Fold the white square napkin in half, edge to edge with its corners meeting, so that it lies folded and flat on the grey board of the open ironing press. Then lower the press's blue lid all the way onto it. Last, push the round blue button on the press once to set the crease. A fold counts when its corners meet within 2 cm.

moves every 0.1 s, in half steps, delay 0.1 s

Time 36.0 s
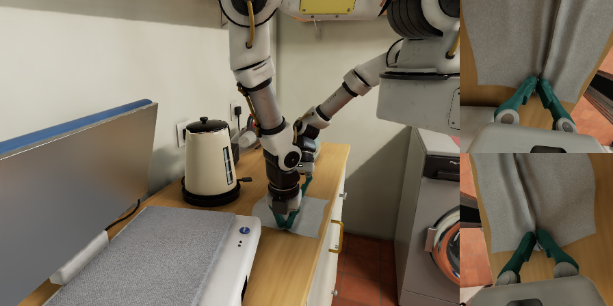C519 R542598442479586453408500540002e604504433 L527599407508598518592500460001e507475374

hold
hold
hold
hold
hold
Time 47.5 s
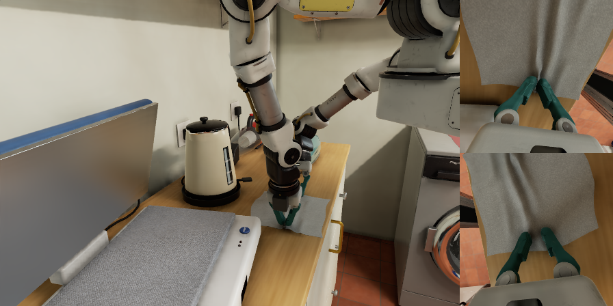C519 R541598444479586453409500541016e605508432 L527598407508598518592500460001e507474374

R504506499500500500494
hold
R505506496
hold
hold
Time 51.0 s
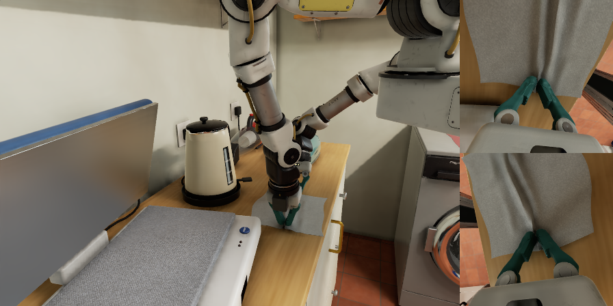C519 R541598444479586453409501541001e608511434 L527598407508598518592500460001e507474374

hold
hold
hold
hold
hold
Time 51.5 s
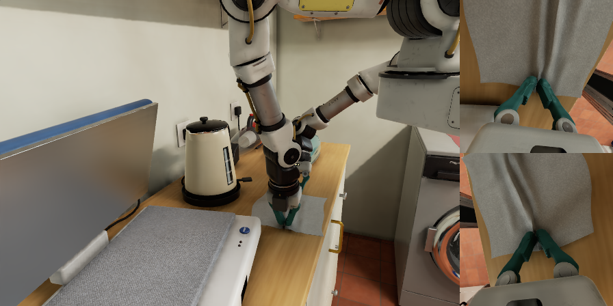C519 R541598444479586453409501541001e608511434 L527598407508598518592500460001e507474374

hold
hold
hold
hold
hold
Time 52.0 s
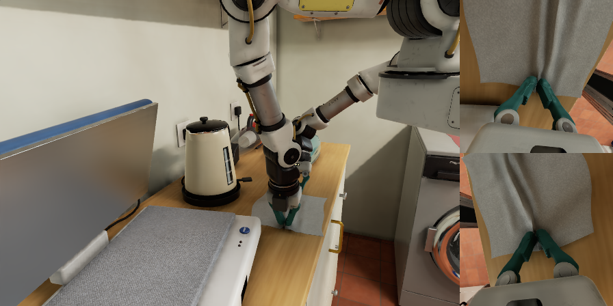C519 R541598444479586453409501541001e608511434 L527598407508598518592500460001e507474374

hold
hold
hold
hold
hold
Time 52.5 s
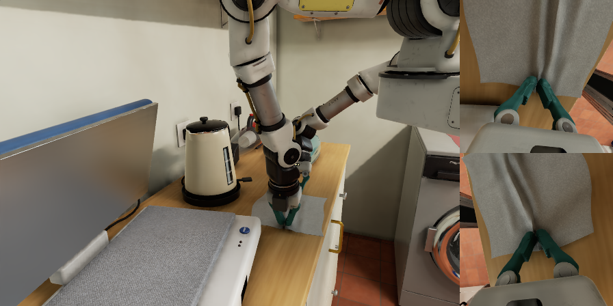C519 R541598444479586453409501541001e608511434 L527598407508598518592500460001e507474374

hold
hold
hold
hold
hold
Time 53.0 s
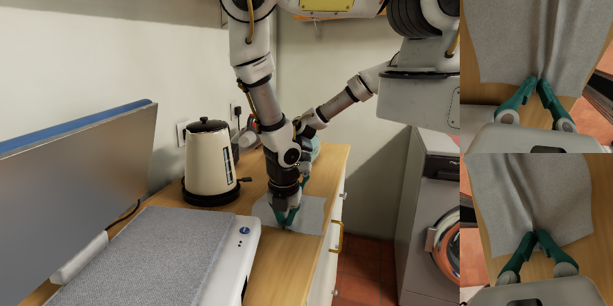C519 R541598444479586453409501541001e608511434 L527598407508598518592500460001e507474374

hold
hold
hold
hold
hold
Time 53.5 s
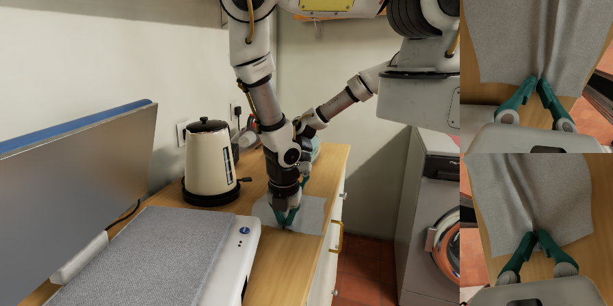C519 R541598444479586453409501541001e608511434 L527598407508598518592500460001e507474374

hold
hold
hold
hold
hold
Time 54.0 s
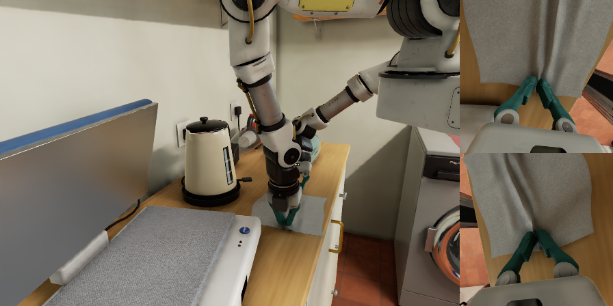C519 R541598444479586453409501541001e608511434 L527598407508598518592500460001e507474374

hold
hold
hold
hold
hold
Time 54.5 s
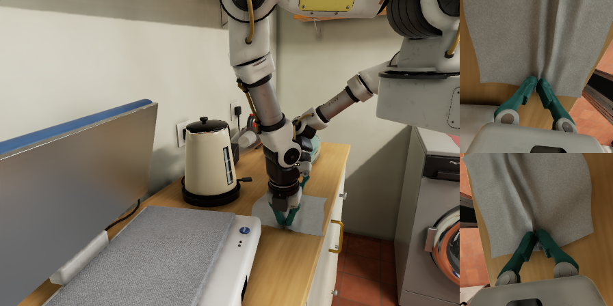C519 R541598444479586453409501541001e608511434 L527598407508598518592500460001e507474374

hold
hold
hold
hold
hold
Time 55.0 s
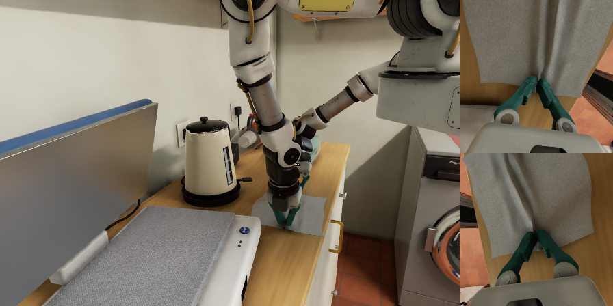C519 R541598444479586453409501541001e608511434 L527598407508598518592500460001e507474374

hold
hold
hold
hold
hold
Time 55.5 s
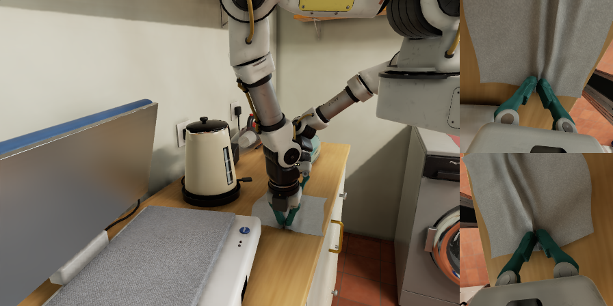C519 R541598444479586453409501541001e608511434 L527598407508598518592500460001e507474374

hold
hold
hold
hold
hold
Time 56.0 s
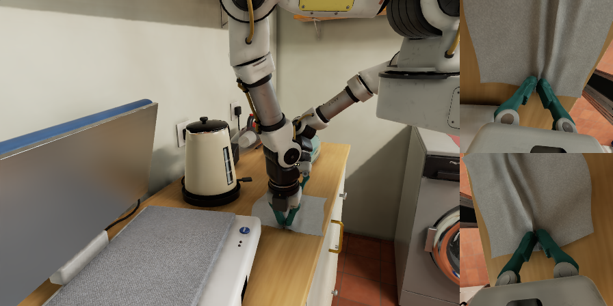C519 R541598444479586453409501541001e608511434 L527598407508598518592500460001e507474374

hold
hold
hold
hold
hold
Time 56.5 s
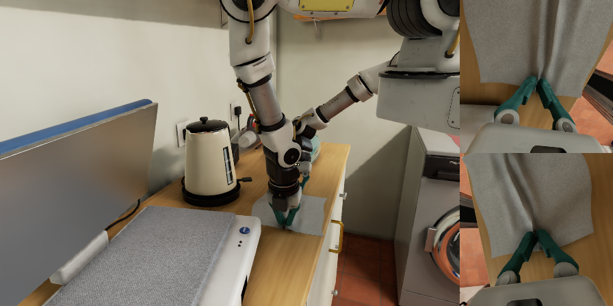C519 R541598444479586453409501541001e608511434 L527598407508598518592500460001e507474374

hold
hold
hold
hold
hold
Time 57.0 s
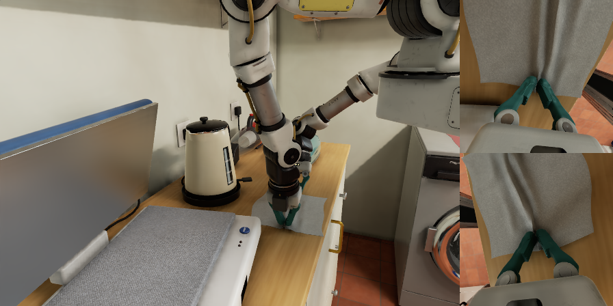C519 R541598444479586453409501541001e608511434 L527598407508598518592500460001e507474374

hold
hold
hold
hold
hold
